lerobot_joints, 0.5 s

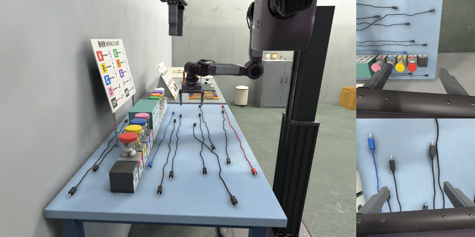R joints -4 7 -4 101 -29 -98 -57, 418 -228 103, 0 -17 -98, -100 0 0, 110. L joints -16 134 13 97 -73 40 110, 458 428 483, 3 0 -100, 9 100 0, 95. Torso joints 915. Base. Camera 407 1150 462, 6 -95 -31, -100 -6 0
{"right_j1.pos": -4.2, "right_j2.pos": 6.6, "right_j3.pos": -4.0, "right_j4.pos": 100.8, "right_j5.pos": -28.6, "right_j6.pos": -97.8, "right_j7.pos": -57.2, "right_grip.pos": 100, "left_j1.pos": -16.2, "left_j2.pos": 134.3, "left_j3.pos": 12.6, "left_j4.pos": 96.7, "left_j5.pos": -72.6, "left_j6.pos": 39.9, "left_j7.pos": 110.0, "left_grip.pos": 86, "t1.pos": 914.9, "forward.pos": 0.0, "left.pos": 0.0, "turn_left.pos": 0.0}

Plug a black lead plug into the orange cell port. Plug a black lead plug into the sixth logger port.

{"right_j1.pos": -1.1, "right_j2.pos": 10.1, "right_j3.pos": -9.1, "right_j4.pos": 97.6, "right_j5.pos": -27.5, "right_j6.pos": -98.0, "right_j7.pos": -53.5, "right_grip.pos": 53, "left_j1.pos": -5.8, "left_j2.pos": 115.7, "left_j3.pos": -2.2, "left_j4.pos": 113.9, "left_j5.pos": -62.1, "left_j6.pos": 19.0, "left_j7.pos": 96.1, "left_grip.pos": 27, "t1.pos": 914.7, "forward.pos": 0.0, "left.pos": 0.0, "turn_left.pos": 0.0}
